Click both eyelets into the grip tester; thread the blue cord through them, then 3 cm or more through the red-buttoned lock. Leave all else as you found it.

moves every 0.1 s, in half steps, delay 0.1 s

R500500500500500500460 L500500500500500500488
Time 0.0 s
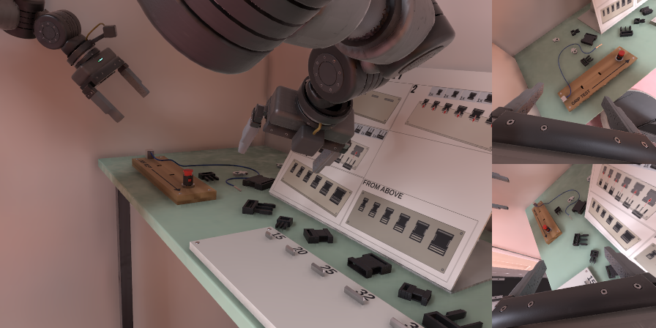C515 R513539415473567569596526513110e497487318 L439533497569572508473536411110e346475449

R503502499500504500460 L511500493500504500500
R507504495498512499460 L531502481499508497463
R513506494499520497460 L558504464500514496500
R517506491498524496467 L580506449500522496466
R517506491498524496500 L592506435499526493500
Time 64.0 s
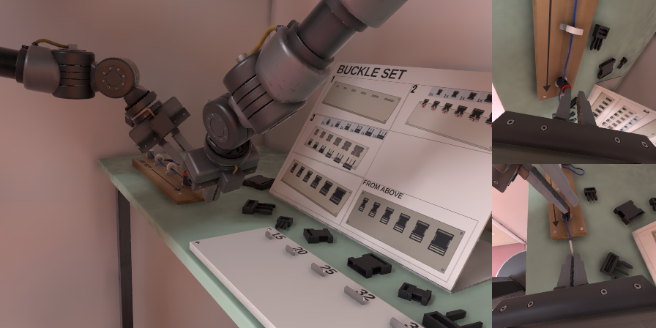C515 R486563436480575563586483548003e538471362 L477556457564577505570440539012e366504438

R502500501
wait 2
L500498500
L498482499499500502505
L490460494
R500500500500500500517 L479444488500502500510
L466430483
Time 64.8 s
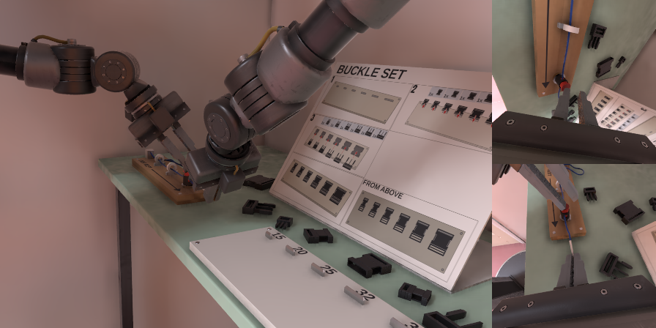C515 R486564436480575563586483548003e538471362 L476553457563577505570440539017e366504438

R498496499 L456424477500500500504
R499486497 L456426477
R500472496 L460436477500500500503
R503456495 L470448483
R504442493502500501505 L477462487
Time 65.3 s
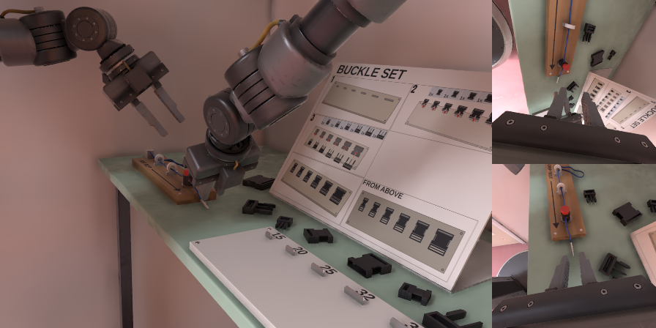C515 R486561435480575563586483548020e539469361 L466535452563577505570440538030e357506433

R502428492508500502500 L488478493
R501420494511500504504
R500420496516500504500
R499428497514500503500
R501444498511500504500
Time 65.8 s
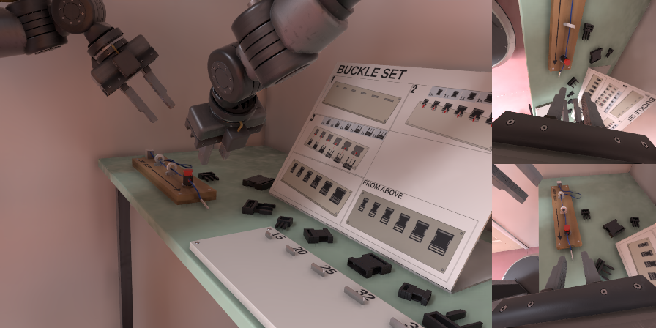C515 R486543434479571568587482546029e545459357 L463530450563577505570440538030e355506431

R500456500510500503500
R500476500 Le500500491
hold
hold
hold
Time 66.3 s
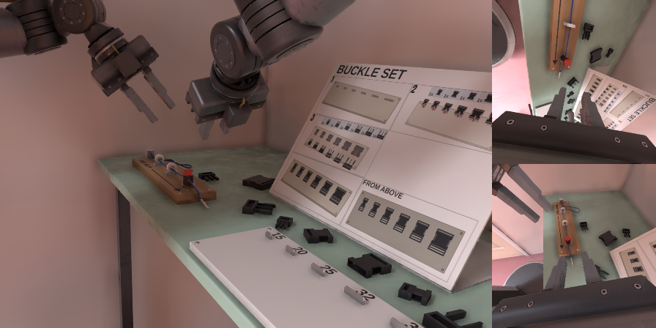C515 R486534434477566572587480545029e547454356 L463530450563577505570440538030e356506430

hold
hold
hold
R499500497
hold
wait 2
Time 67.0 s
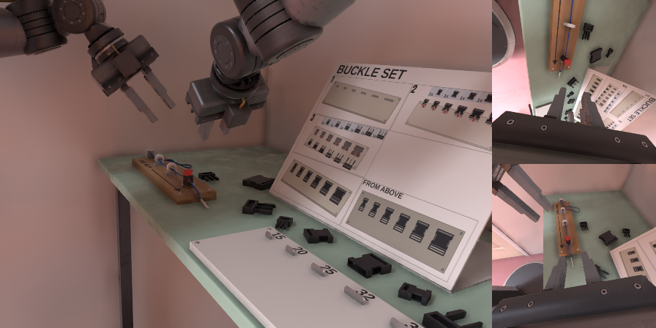C515 R486534433477566572587480545029e547454356 L463530450563577505570440538030e356506430

hold
hold
hold
hold
hold
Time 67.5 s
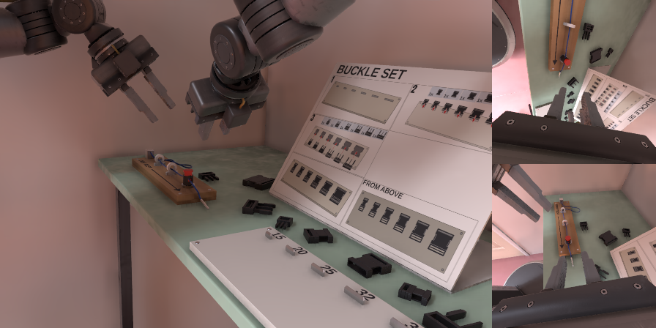C515 R486534433477566572587480545029e547454355 L463530450563577505570440538030e356506430

hold
hold
hold
hold
hold
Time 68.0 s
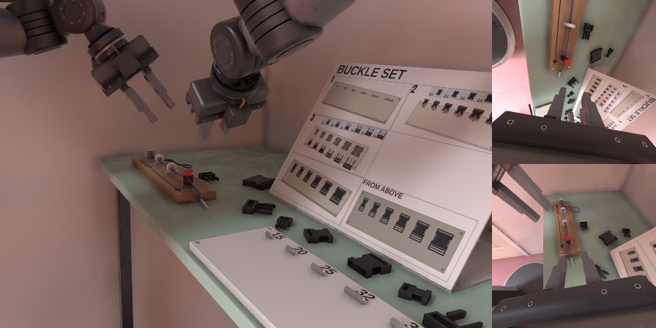C515 R486534433477566572587480545029e547454355 L463530450563577505570440538030e356506430

done
